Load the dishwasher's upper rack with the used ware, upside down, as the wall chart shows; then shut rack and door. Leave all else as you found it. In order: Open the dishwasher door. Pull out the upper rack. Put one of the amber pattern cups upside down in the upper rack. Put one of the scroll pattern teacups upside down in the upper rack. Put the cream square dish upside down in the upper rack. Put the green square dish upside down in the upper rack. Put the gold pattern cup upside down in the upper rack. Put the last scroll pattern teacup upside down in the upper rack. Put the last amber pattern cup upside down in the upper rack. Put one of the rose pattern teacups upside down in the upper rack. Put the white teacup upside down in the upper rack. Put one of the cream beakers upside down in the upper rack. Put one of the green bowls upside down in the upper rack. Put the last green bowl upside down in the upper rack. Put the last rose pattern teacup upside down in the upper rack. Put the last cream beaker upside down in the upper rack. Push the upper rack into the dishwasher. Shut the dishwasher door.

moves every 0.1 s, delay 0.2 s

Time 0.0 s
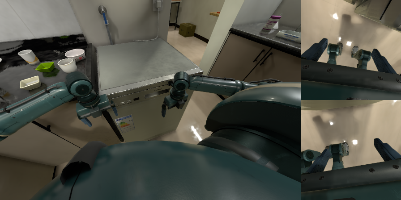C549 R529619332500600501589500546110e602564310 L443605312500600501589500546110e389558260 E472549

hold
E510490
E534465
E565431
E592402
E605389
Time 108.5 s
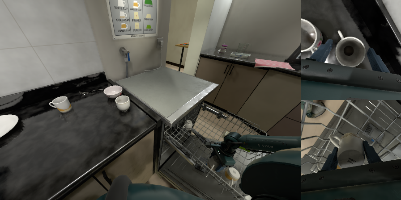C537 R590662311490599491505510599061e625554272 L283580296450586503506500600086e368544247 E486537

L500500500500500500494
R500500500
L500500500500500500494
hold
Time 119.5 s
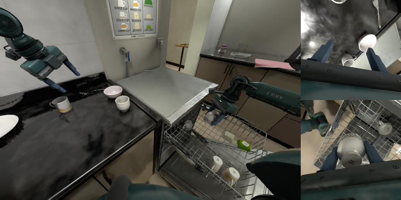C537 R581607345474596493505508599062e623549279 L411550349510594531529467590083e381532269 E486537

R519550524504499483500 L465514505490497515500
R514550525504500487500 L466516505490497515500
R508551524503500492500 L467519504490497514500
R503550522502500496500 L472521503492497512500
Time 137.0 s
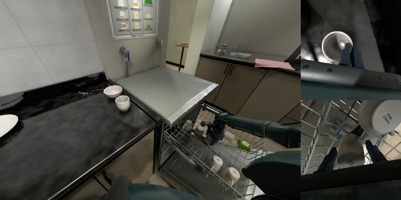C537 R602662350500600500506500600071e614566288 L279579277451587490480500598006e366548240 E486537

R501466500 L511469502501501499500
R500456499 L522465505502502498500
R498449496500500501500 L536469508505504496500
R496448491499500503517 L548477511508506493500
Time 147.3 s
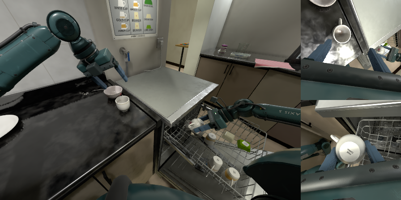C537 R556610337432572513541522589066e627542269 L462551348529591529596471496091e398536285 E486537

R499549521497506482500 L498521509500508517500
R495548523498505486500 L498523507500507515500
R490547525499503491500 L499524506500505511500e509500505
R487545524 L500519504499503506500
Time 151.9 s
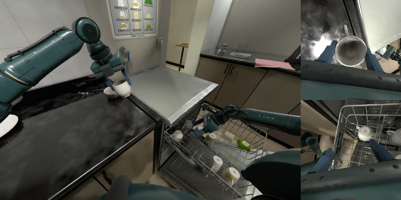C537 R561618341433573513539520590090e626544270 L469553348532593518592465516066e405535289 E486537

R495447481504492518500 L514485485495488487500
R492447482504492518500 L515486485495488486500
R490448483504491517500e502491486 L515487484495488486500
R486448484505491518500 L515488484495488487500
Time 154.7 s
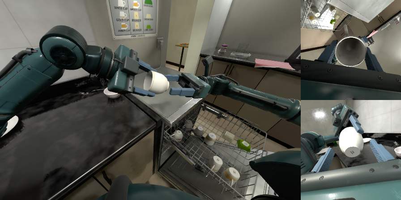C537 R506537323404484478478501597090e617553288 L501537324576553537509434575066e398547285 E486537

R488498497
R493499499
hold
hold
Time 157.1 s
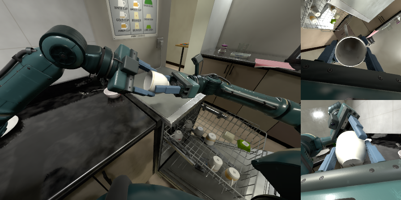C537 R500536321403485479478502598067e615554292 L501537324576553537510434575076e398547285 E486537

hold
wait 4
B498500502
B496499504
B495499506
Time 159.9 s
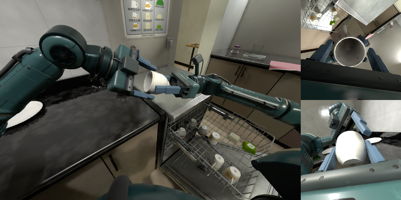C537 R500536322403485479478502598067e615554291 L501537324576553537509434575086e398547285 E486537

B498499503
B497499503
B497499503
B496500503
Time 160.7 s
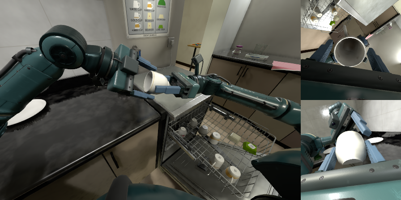C537 R500536322403485479478502598067e615554292 L501537324576553537509434575086e398547285 E486537

B496499505
B495499505
B495499505
B495499505
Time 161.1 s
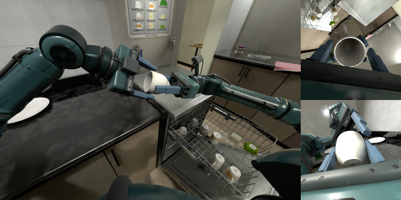C537 R500536322403485479478502598067e615554292 L501537324576553537509434575086e398547285 E486537

B495499506
B494500507
B494500507
B493500507
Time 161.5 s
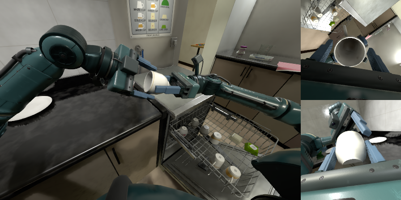C537 R500536322403485479478502598067e615554292 L501537324576553537509434575086e398547285 E486537

B493500507
B492500507
B492501508
B507501492
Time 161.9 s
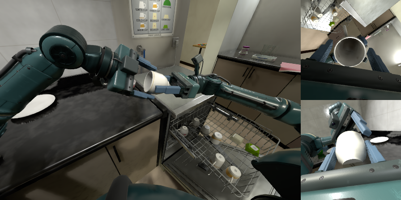C537 R500536322403485479478502598067e615554292 L501537324576553537509434575086e398547285 E486537

B516503483
hold
hold
hold
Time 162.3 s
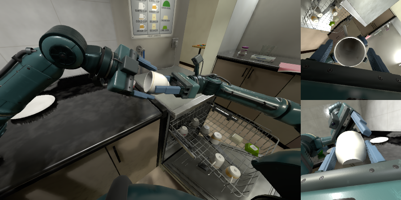C537 R500536321403485479479502598067e615554291 L501537323576553537509434575086e398547285 E486537

hold
hold
hold
hold
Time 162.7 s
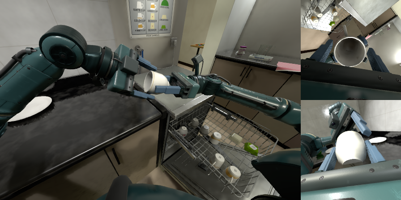C537 R500536321403485479478502598067e615554292 L501537324576553537509434575086e398547285 E486537

hold
hold
hold
hold
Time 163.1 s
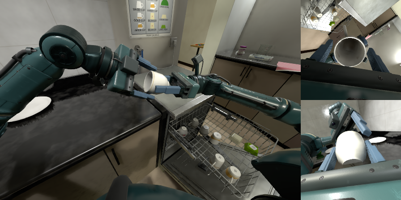C537 R500536322403485479478502598067e615554292 L501537324576553537509434575086e398547285 E486537

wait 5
B502501497
B505501495
B506501494
B504501496
B496498503
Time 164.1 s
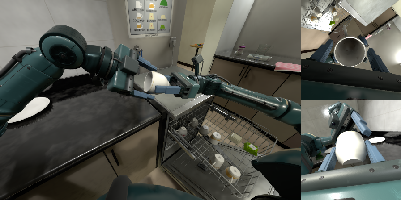C537 R500536321403485479478502598067e615554291 L501537324576553537509434575086e398547285 E486537

B488492509
B480483514
B474476517
B469471521
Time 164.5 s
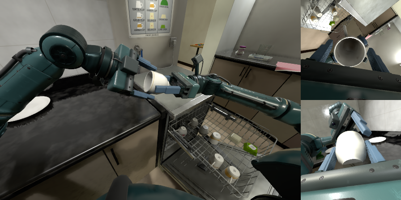C537 R500536322403485479478502598067e615554292 L501537324576553537509434575086e398547285 E486537

B467469523
B468470522
B473475518
B480483513
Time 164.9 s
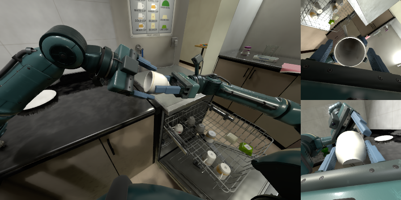C536 R500536322403485479478502598067e615554292 L501537324576553537509434575086e398547285 E486537

B490491507
B495498507
B490501516
B478501531
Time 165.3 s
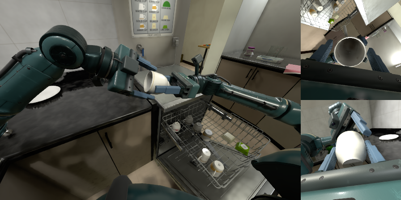C537 R500536321403485479478502598067e615554292 L501537324576553537509434575086e398547285 E486537

B466500546
B457499558
B451499566
B447498571
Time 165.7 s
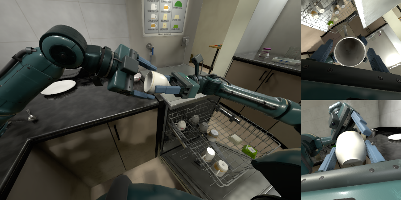C537 R500536322403485479478502598067e615554291 L501537324576553537509434575086e398547285 E486537

B446498573
B447498572
B451499567
B458499559
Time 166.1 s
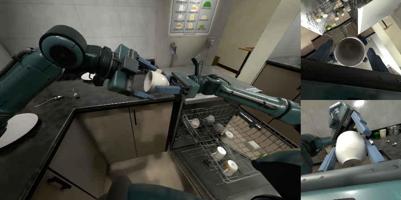C536 R500536322403485479478502598067e615554292 L501537324576553537509434575086e398547285 E486537

B466499548
B475499534
B486500519
hold
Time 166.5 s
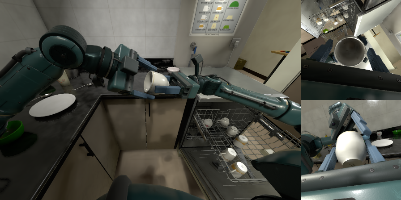C536 R499536322403485479478502598067e615554292 L501537324576553537509434575086e398547285 E486537

hold
hold
hold
hold
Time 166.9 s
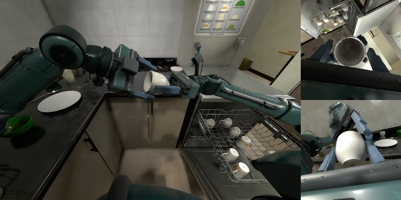C537 R500536322403485479478502598067e615554291 L501537324576553537509434575086e398547285 E486537

hold
R512504502 L493495496
R525509505500500499500 L484489492
R539512506502500496500 L475485488499499500500
R548514507504499492500 L469485484498498501510
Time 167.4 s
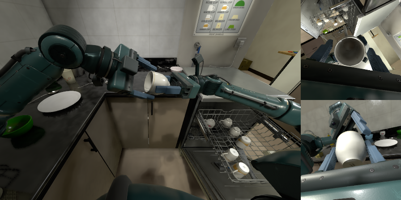C537 R503537322403485479478502598067e618553288 L499536322576553537509434575086e396546284 E486537

R550514506506498487500 L463490481495496502500
R550515505507498484500 L460497478493493504500
R549516504507498482500 L458502477491491504500
R549517504507498482500 L458504477490491505500
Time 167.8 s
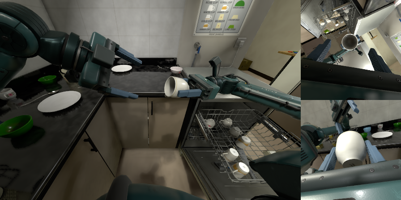C537 R522543325403500477477499597067e624546277 L485531316573556538507438578096e385544275 E486537

R549518505508498482500 L458506477489491505500
R549520505508498482500 L458507476489490505500
R548521505508498481500 L459508476490490505500
R548523506507498481500 L458508476490490505500
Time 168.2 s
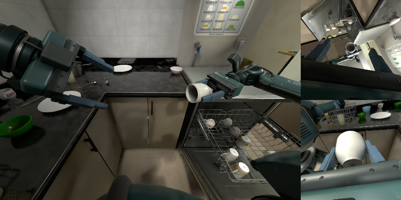C537 R543550327407527477474495597067e626541271 L467533306564566539499450587096e375542262 E486537

R548525506507498482500 L459509476489491505500
R547527506508497482500 L459509476489491505500
R546529506508497481500 L459509476490491505500
R545531507508498481500 L458510476490490505500
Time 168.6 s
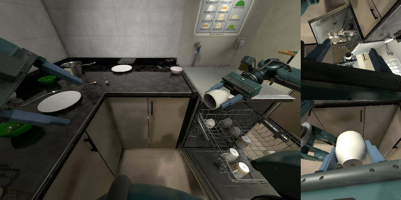C537 R564561329418553479470492595067e627539268 L450536295554576537489463592096e367541246 E486537

R544533507508498482500 L459511476489490505500
R542535507508498482500 L459511476489490505500
R540537507507498481500 L459511476490491505500
R539538507507499481500 L459511475490491505500
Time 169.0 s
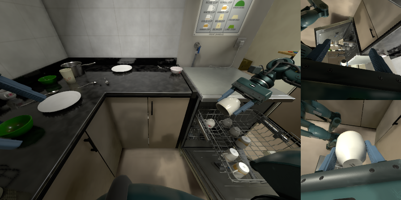C537 R583574332435575484465490593067e628538266 L432540285543585532478476595096e364541227 E486537

R536539508508499482500 L460512475490490505500
R535541508508498482500 L460512475490490505500
R532543508508498482500 L460513476489490505500
R530544508508498482500 L460514476490491504500
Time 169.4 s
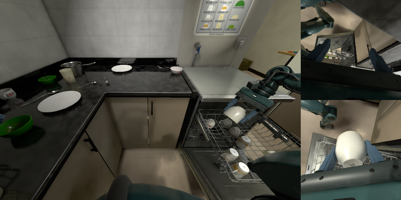C537 R599591335458590492460490591067e628537264 L415545275533591524465488593096e365538207 E486537

R527544508508498482500 L462516477491492504500e511494464
R524545508508498482500 L466517478492493504500
R521547508507498482500 L475517484495495503500
R520550508507499484500 L484516490
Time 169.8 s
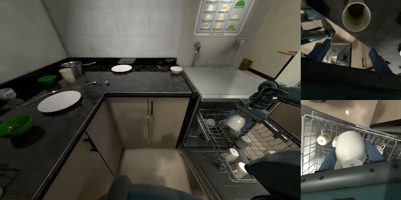C536 R611610339483599502455491589067e628538265 L398552265525596515454498589096e369535192 E486537

R516551508505499489500 L492510496
R512553508503500494500
R508552507 L500500500
R505548506
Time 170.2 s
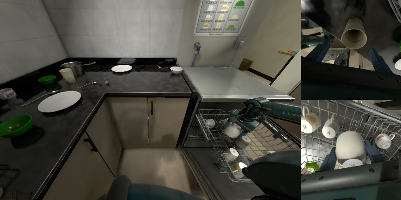C536 R619631342503600509451493587067e626545271 L392557261523596513451500587096e372534186 E486537

R503538504e492519516
R501527503
R500513503
R500505500
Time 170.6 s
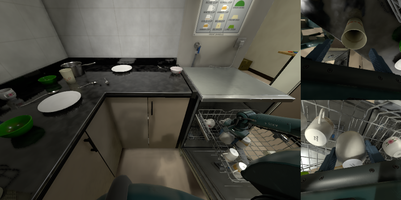C537 R621650344504599510452493587067e623553277 L392557261523597513451500587096e372534186 E486537

hold
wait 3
R499499500 L500500501
hold
R500499501 L500500501
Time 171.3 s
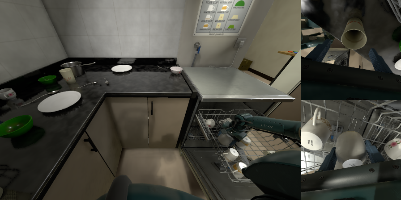C537 R621652345504599510452493587067e623554278 L392557261523597513451500587096e372534186 E486537

hold
hold
R499510499 L500511503
R499519499 L500522507
